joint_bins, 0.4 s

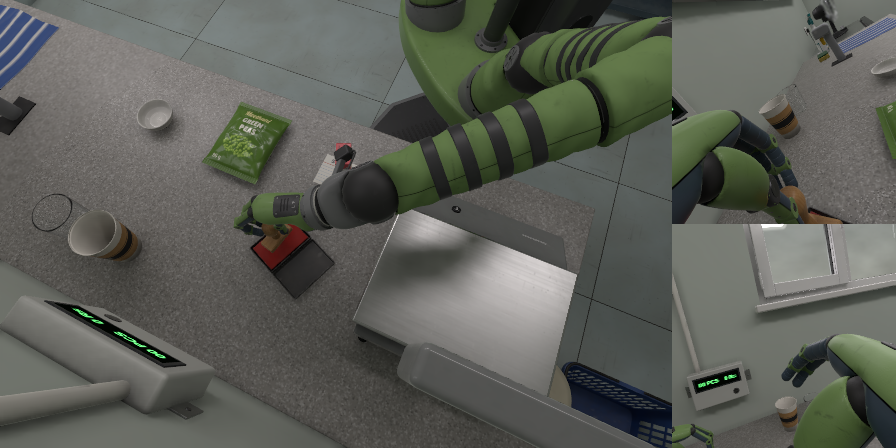R joints -29 4 -7 105 57 17 -33, 590 12 364, 17 78 -60, 92 9 39, 118, tips 15 -28 141, 23 110 144, 6 110 144. L joints 59 23 54 98 -6 20 -40, 693 389 111, 28 -11 -95, -89 34 -30, 27, tips 15 -20 147, 23 -63 144, 5 -62 144. Torso joints 377. Camera 630 635 714, -7 -33 -94, -94 35 -5

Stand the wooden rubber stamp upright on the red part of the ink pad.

128 128 128 128 128 128 128 255 128 128 128 128 128 128 128 128 128 126 133 125 130 125 125 126 27 128 128 128 128 128 128 128 128 128 128
